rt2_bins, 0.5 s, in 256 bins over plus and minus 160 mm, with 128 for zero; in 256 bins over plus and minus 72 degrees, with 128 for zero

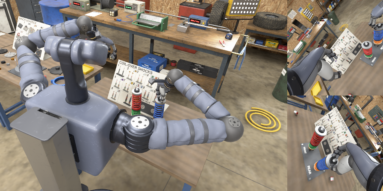R 467 -179 1036, -1 0 -100, 81 58 -1, 24, tips 14 27 124, 24 66 125, 7 66 125, -10 41 57, -22 40 52. L 500 161 1181, 0 0 -100, -86 50 0, 46, tips 15 -16 124, 24 -77 125, 6 -77 125, -10 -40 66, -22 -39 59. Base. Camera -372 -400 1687, 75 29 -60, 39 -92 5

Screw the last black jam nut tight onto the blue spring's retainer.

0 127 128 128 128 128 37 195 126 115 131 129 133 130 128 135 130 128 129 127 128 128 128 128 128 128 128 128 128 135 128 128 128 128 128 128 128 128 128 128 128 128 128 128 128 128 128 128
